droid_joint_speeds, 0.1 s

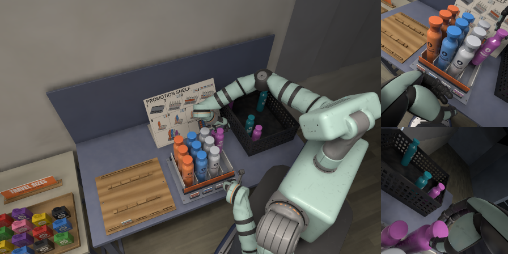R joints 87 30 -103 71 -114 122 -34, 443 -169 255, 0 0 -100, -70 -71 0, 27, tips 13 19 104, 20 59 105, 4 59 105. L joints -11 11 -36 139 48 -109 118, 234 14 238, -17 -78 -61, -80 -26 55, 13, tips 13 -27 104, 20 -52 106, 6 -52 105. Torso joints 440. Base. Camera 48 576 1348, 38 -49 -79, -80 -60 -1

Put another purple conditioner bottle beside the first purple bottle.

[-0.19, -0.18, -0.06, -0.30, -0.03, -0.15, -0.07, 0.85, 0.000, 0.000, 0.000, 0.000, 0.000, 0.000, 0.000, 0.000, 0.000, 0.00, 0.00, 0.00, 0.00, 0.00, 0.00, 0.00, 0.85, 0.000, 0.000, 0.000, 0.000, 0.000, 0.000, 0.000, 0.000, 0.000, 0.000, 0.000, 0.000, 0.00]
